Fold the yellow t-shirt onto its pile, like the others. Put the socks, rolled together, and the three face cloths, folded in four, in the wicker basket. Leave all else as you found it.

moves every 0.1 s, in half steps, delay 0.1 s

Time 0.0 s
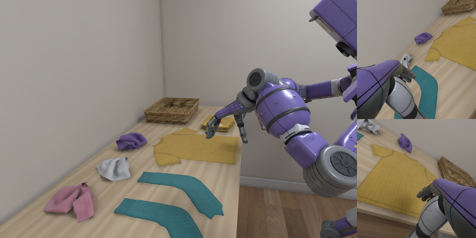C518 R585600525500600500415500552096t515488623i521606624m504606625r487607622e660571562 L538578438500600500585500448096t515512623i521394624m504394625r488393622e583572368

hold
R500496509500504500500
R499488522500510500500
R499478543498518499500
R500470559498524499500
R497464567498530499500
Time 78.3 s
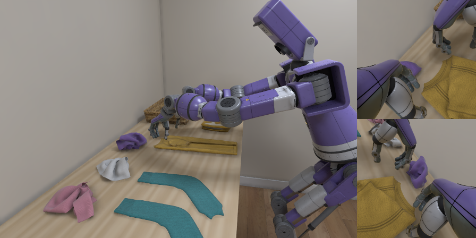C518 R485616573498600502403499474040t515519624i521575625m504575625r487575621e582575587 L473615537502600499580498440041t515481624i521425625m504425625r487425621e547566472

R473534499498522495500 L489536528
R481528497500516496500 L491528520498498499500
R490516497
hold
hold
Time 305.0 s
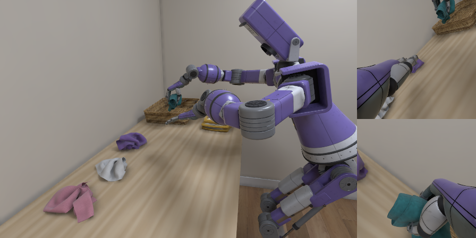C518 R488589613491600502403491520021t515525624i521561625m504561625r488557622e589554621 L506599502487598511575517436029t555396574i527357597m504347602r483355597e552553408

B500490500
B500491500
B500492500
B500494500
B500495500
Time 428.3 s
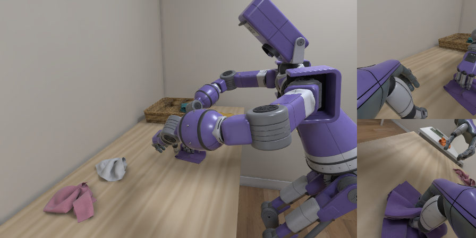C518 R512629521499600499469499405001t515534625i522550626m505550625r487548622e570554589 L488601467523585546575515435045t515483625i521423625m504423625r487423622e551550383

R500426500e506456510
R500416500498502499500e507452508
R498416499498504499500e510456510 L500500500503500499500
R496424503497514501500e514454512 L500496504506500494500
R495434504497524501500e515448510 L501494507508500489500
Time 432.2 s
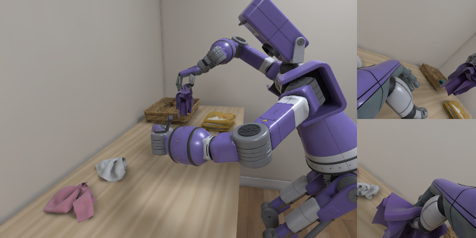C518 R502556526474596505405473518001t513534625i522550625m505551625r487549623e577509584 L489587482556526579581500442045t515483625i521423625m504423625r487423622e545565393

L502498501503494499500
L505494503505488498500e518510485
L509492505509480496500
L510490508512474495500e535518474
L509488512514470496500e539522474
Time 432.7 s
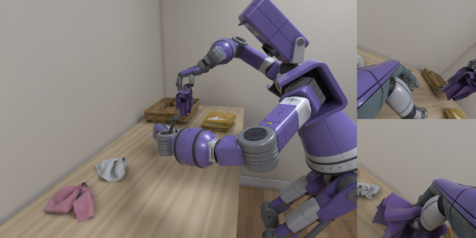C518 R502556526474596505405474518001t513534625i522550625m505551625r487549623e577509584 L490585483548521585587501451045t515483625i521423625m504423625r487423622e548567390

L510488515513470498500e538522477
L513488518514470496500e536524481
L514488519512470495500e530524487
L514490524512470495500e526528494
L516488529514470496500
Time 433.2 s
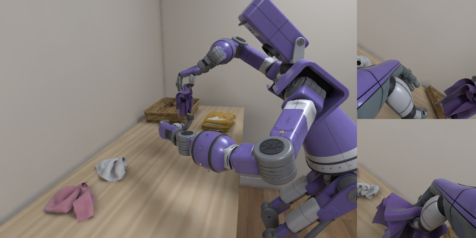C518 R502556526474596505405474518001t513534625i522550625m505551625r487549623e577509584 L492582488523510597597502477045t515483625i521423625m504423625r487423622e557572384

L517490539514472496500
L520490547511474497500
L519492554508482498500e480510521
L515496556505490498500e465498526
L509498559
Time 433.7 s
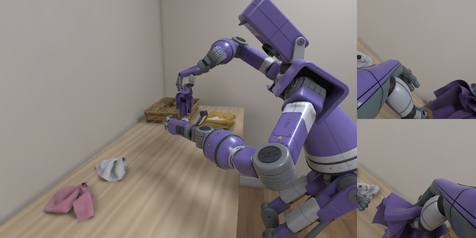C518 R502556526474596505405473518001t513534625i522550625m505551625r487549623e577509584 L496579499502501600600500498045t515483625i521423625m504423625r487423622e558578387

L503500557
L501500548e464494533
L500500534
L498500517
hold
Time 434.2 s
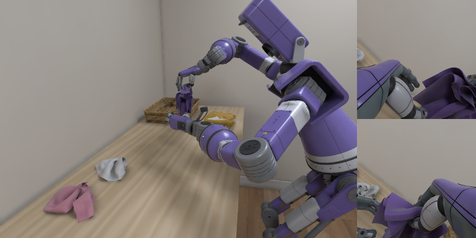C518 R502556526474596505405473518001t513534625i522550625m505551625r487549623e577509584 L497579511502500600600500498045t515483625i521423625m504423625r487423622e549577395

L500500500
hold
Lt500497500i500502500m500503500r500503500
Lt500495500i500505500m500505500r500505500
Lt500494500m500505500r500505500
Lt500495500i500505500m500505500r500506500
Lt500495500i500504500m500505500r500506500
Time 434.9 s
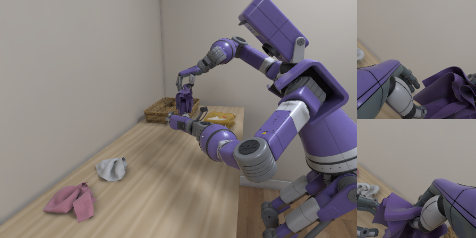C518 R502556526474596505405473518001t513534625i522550625m505551625r487549623e577509584 L497579511502500600600500498037t515479625i521427625m504427625r487427622e548577395

Lt500495500i500505500m500505500r500506500
Lt500495500i500504500m500505500r500506500
Lt500495500i500504500m500505500r500506500
Lt500495500i500505500m500505500r500506500
Lt500495500m500505500r500506500
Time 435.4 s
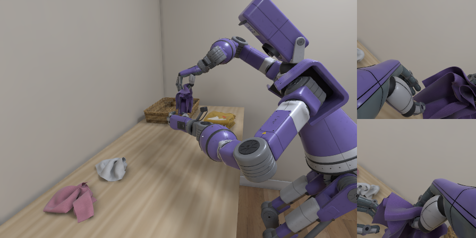C518 R502556526474596505405473518001t513534625i522550625m505551625r487549623e577509584 L497579511502500600600500498023t515472625i521433625m504435625r487437622e548577395

Lt500495500i500505500m500505500r500506500
Lt500494500i500505500m500505500r500506500
Lt500494500i500505500m500505500r500506500
Lt500494500i500505500m500505500r500505500
Lt500494500i500505500m500505500
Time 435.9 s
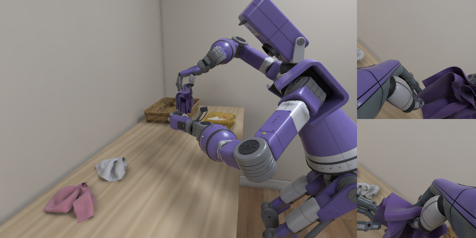C518 R502556526474596505405473518001t513534625i522550625m505551625r487549623e577509584 L497579511502500600600500498007t515464625i521441625m504443626r487446622e548577395

Lt500495500i500505500m500505500
Lt500493500i500505500m500505500r500504500
Li500506499m500506499
Li500507498
Lt500492498i500505499m500502499
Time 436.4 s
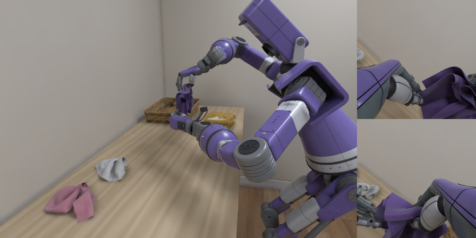C518 R502556526474596505405473518001t513534625i522550625m505551625r487549623e577509584 L497579511502500600600500498000t515459626i521445626m504449626r487452622e548577395

Lt501484495i499508497m500504498
Lt502476491i498513495m500506496
Lt503471488i498516493m501508495
hold
Lt503474489m501508496
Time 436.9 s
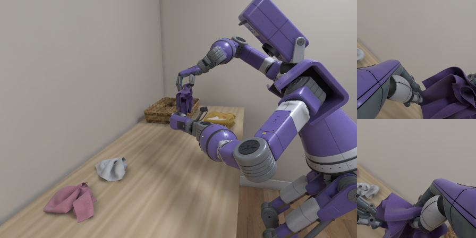C518 R502556526474596505405473518001t513534625i522550625m505551625r487549623e577509584 L497579511502500600600500498000t515456625i521446626m503449626r487453622e548577395

hold
hold
hold
hold
hold
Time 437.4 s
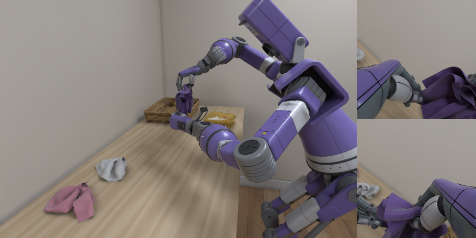C518 R502556526474596505405473518001t513534625i522550625m505551625r487549623e577509584 L497579511502500600600500498000t515456625i522446626m503450626r487453622e548577395

hold
hold
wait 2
R501502503496500500500 L497490496493502501500
R503506504491500500500 L496480491487504502500
R503510506486498501500 L494470485480504503500e477412480
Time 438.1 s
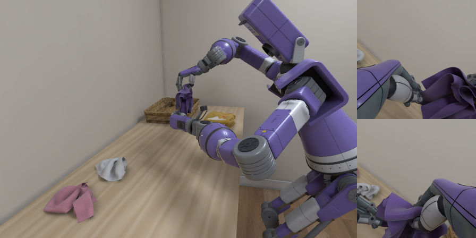C518 R502557526474597503405474518001t513534625i522550625m505551625r487549623e577509585 L496578511502503600600500498000t515456625i522446626m503450626r487453622e548576395

R501512507482496504500 L497468485476506503500e477390480
R501512510482496504500 L495466484476508503500e480378487
R502512508485498503500 L496470486478508502500e486384497
R502512505486498501500 L494470485478506502500e492384502
R502512505485498503500e507512508 L495470484476506503500e501378507
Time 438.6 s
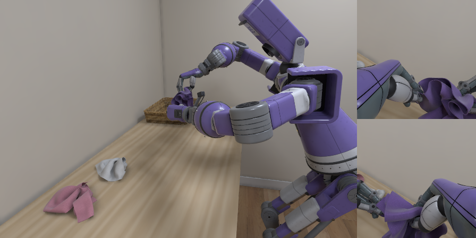C518 R503560527472595488405474520001t513534625i522550625m505551625r487549623e581515591 L496570507508522597600502492000t515455625i522446627m503450625r487453622e543549391

R501512507483496502500e516524525 L493466483475506504500e508376514
R502512508483496502500 L493468485476506503500e513386518
R502512508486498501500 L494472485478504502500e516410516
R502504505492500502500 L496478491485502503500e513438514
R499504502495500502500 L497490494e507468508
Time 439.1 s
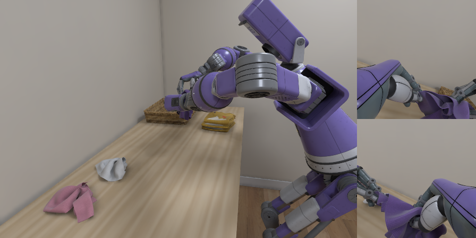C518 R503562528471592475405475521001t513534625i522550625m505551625r487549623e584520597 L495563503511540591599502487000t515455625i522445627m503450625r487453622e545522394

R500502500
R500500500500500500500
hold
hold
hold
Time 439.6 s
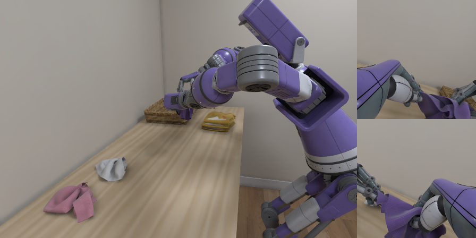C518 R503563528470592474405475521001t513534625i522550625m505551625r487549623e585521598 L494563503511542590599502487000t515455625i522445627m503450625r487453622e546518395

hold
hold
hold
hold
hold
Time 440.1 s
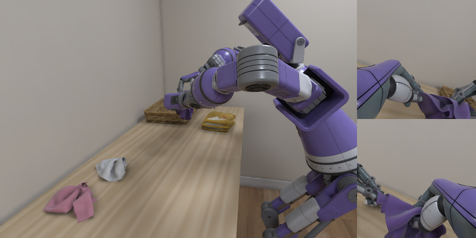C518 R503563528470592474405475521001t513534625i522550625m505551625r487549623e585521598 L494563503511542590599502487000t515455625i522445627m503450625r487453622e546518395

Rt504520493i498490496m499497498r500501499 L497496501498516499500
R499498502t502504498i499506501m499510501r499514501 L493492501497530501500
R501492507t502485500i500523501m499523501r499526501 L488492498496536500500
R503486515t502477500i500527500m500527500r500525500 L488494498496536500500e482568495
R507482520t500477500r502515498 L489492499496538500500e477570504
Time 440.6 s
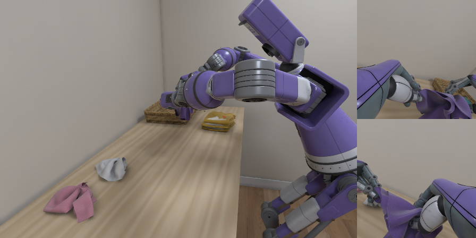C518 R503562529470592474405475521021t515529624i521563627m504567626r486568624e585521598 L493562503529544585594502467000t515455625i522445627m503450625r487453622e544524394

R506482522t500488500i500513499m500511499r501509498 L488494498495536502500e473560515
R506482519m500504500r501506499e511498504 L488490500497536501500e471542528
R506482522e519496511 L490494501497536501500e467536535
R506482522r500502500 L492492502497538501500e466530545
R506484519 L492494502497534501500e471522545
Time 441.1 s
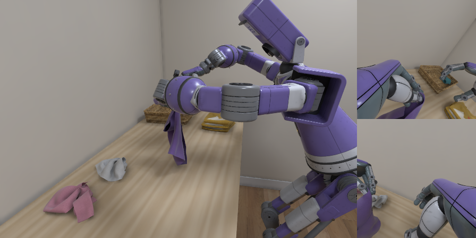C518 R505557535470592474405475521055t515511625i521582626m504582626r488582622e590520601 L491560502554548569579500438000t515454625i522445627m503450626r487453622e537538399

R503490511 L495494502498522499500
L498496499500508500500
hold
hold
hold
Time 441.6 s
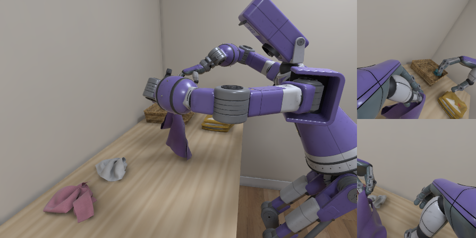C518 R505555537470592474405475521056t515511625i521582626m504582626r488582622e593520602 L491559502563548561570500428000t515454625i522445627m503450626r487453622e533541405

hold
hold
hold
hold
R502500505498498499500 L500496500495498504500
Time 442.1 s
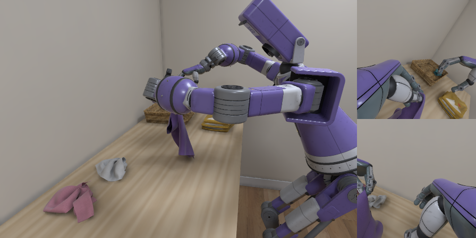C518 R505555537470592474405475521056t515511625i521582626m504582626r488582622e593520602 L491559502563548561570500429000t515454625i522445627m503450626r487453622e533541405

R506502510494498499500 L501490498491494509500e504490493
R509506516489498499500 L504484497483492514500e509484487
R511510517487498499500 L505482496479488518500
R510514519485498499500 L505480496476488519500
R510516519483496498500 L505478496476488519500
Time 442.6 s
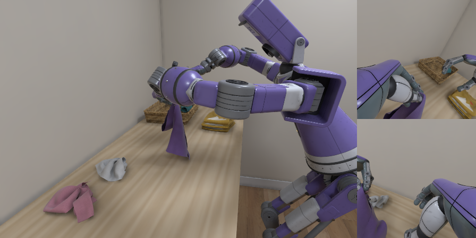C518 R507556540471590466405478521056t515511625i521582626m504582626r488582622e597523605 L491557501552562558575499434000t515454625i522445627m503450626r487453622e534537403

R508518518483496498500 L505480496476488519500
R505518516483496498500 L506480497477488522500
R505518512483496498500 L505480498477488522500
R505520512480496498500 L504480497476490519500
R505522512480496498500 L504482497476490519500
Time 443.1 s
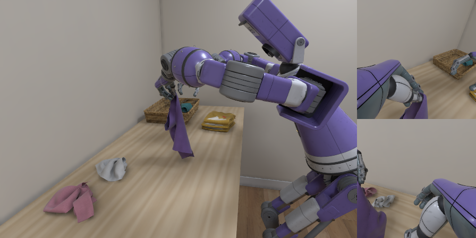C518 R509561543475584452404483521056t515511625i521582626m504582626r488582622e603529609 L492552500534581548582500443000t515454625i522445627m503450625r487453622e538525401

R503526511479496497500 L505480498477490522500
R502526508479496497500 L506480497477490522500
R502526505478496499500 L506480497475492521500
R502528505478496499500e513516505 L504482497475492521500e501476514
R501530503478496499500 L504482497477492522500e496488516
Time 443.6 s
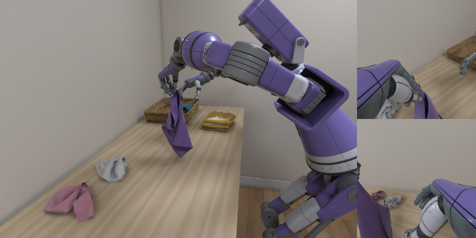C518 R510567545478573436403488520056t515511625i521582626m504582626r488582622e608536611 L492547498514594531586504449000t515454625i522445627m503451625r487453622e541515404

R500532500476496498500 L504482497477490522500e495490518
R499536497476494498500 L505482498477490522500e496486520
R498536495473494499500 L507480499475490521500e494486524
R499538493472494501500 L505482498475490521500e493486526
R500542488472494501500 L504484500477490522500e492488527
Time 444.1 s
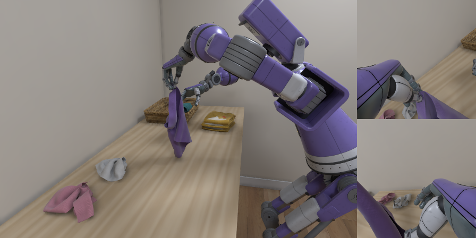C518 R510575543483557420402494517056t515511625i521582626m504582626r488582622e609542612 L493543497493599511589511456000t515454625i522445627m503451625r487453622e540512408

R499544486470494500500 L505484498477488522500e491490529
R499548481469494499500 L505486498476488519500e489492533
R498546478469494499500 L503484499476488519500e490490535
R498546478470494502500 L503484499478488520500e494484536
R499548477470494502500 L505486498477488522500
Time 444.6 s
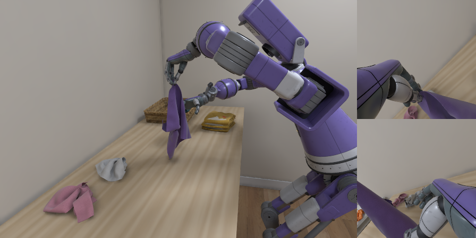C518 R510586538488534407401498513056t515511625i521582626m504582626r488582622e608559611 L493539495475596488591519462000t515454625i522445627m503451625r487453622e537509416

R499540481475496500500 L504490500481490517500
R499530486481498501500e503566474 L503492499487494511500
R498518492488498500500 L501494498493496505500
hold
hold
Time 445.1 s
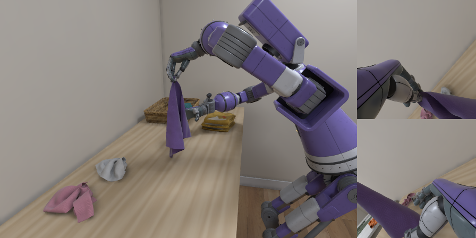C518 R509593535490517402400500510056t515511625i521582626m504582626r488582622e608578604 L493536494466591475591524466000t515454625i522445627m503452625r487453622e537505422

hold
hold
hold
hold
hold
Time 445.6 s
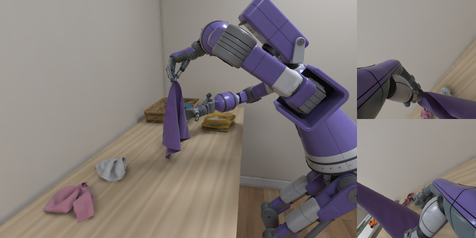C518 R510593535490517402400500510056t515511625i521582626m504582626r488582622e608579604 L493536494466591475591524466000t515454625i522445627m503452625r487453622e537505422

hold
hold
hold
hold
hold
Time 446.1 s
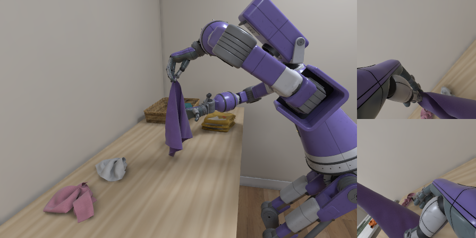C518 R510593535491517402400500510056t515511625i521582626m504582626r488582622e608579604 L493536494466591475591524466000t515454625i522445627m503452625r487453622e537505422

hold
hold
hold
hold
hold
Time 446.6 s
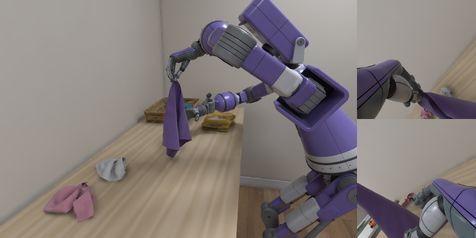C518 R510593535490517402400500510056t515511625i521582626m504582626r488582622e608579604 L493536494466591475591524466000t515454625i522445627m503452625r487453622e537505422

hold
hold
hold
hold
hold
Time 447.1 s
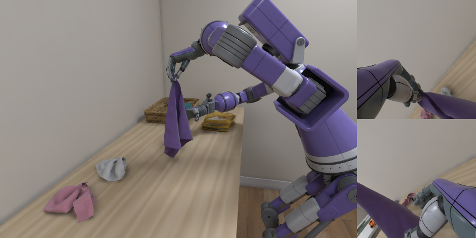C518 R510593535490517402400500510056t515511625i521582626m504582626r488582622e608579604 L493536494466591475591524466000t515454625i522445627m503452625r487453622e537505422

hold
hold
hold
hold
hold
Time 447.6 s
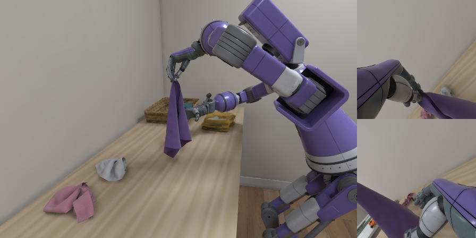C518 R510593535491517402400500510056t515511625i521582626m504582626r488582622e608579604 L493536494466591475591524466000t515454625i522445627m503452625r487453622e537505422

hold
hold
hold
hold
hold
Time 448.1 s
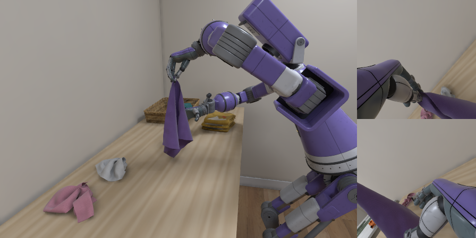C518 R510593535491517402400500510056t515511625i521582626m504582626r488582622e608579604 L493536494466591475591524466000t515454625i522445627m503452625r487453622e537505422

hold
hold
hold
hold
hold
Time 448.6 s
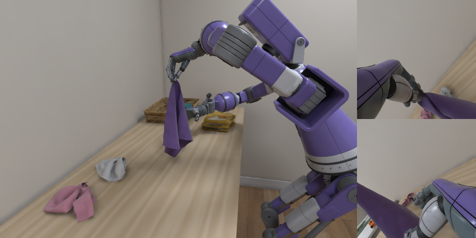C518 R510593535491517402400500510056t515511625i521582626m504582626r488582622e608579604 L493536494466591475591524466000t515454625i522445627m503452625r487453622e537505422

hold
hold
hold
hold
hold
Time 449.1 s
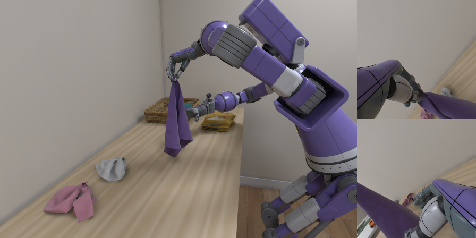C518 R510593535491517402400500510056t515511625i521582626m504582626r488582622e608579604 L493536494466591475591524466000t515454625i522445627m503452625r487453622e537505422

hold
hold
L500500500500508500500
L503500499500518500500e496518477
L505502496500528500500e494532465
L506502494500534500500
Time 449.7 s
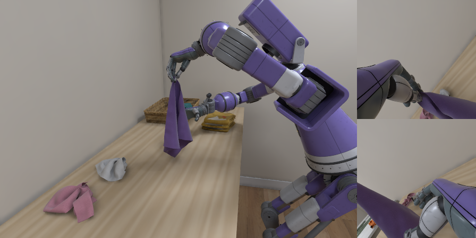C518 R510593535490517402400500510056t515511625i521582626m504582626r488582622e608578604 L494536495465591478588524458000t515454625i522445627m503451625r487453622e537506420

L505500491500536500500
L506498494500538500500
L505500496500538500500
L506500494500538500500
L504502493500538500500
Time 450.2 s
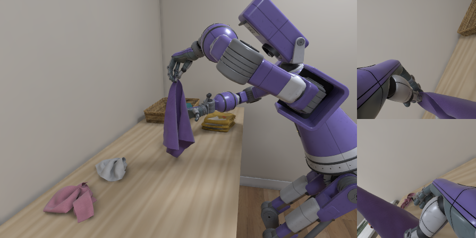C518 R510593535491517402400500510056t515511625i521582626m504582626r488582622e608579604 L495536494459591491569524432000t515454625i523445627m503451625r487453622e538514409

L504500493501538498500
L503500495501538498500
L503500495500538500500
L503502495500538500500
L503500495500538500500e509516480
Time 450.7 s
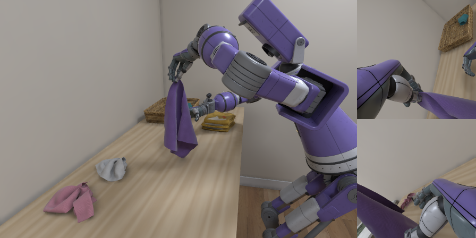C518 R510593535490517402400500510056t515511625i521582626m504582626r488582622e608579604 L496536492458591505542524412000t515454625i523446626m503451625r487453622e540521400

L504500493501538498500
L504498493501538498500
L503500495500538500500
L502500496500538500500
L503502495500538500500
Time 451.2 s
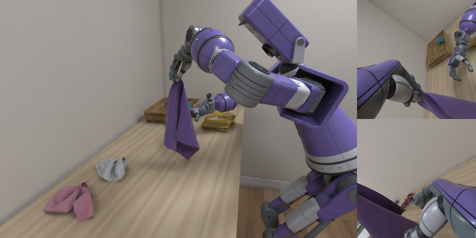C518 R510593535490517402400500510056t515511625i521582626m504582626r488582622e608579604 L497536492462591519510524403000t514454625i522446626m503451625r487453622e541526396

L501502494500540500500
L501500494500540500500
L502500496500538500500i497515494
L502500496498538499500e485506519
L503500495498536499500t504476490
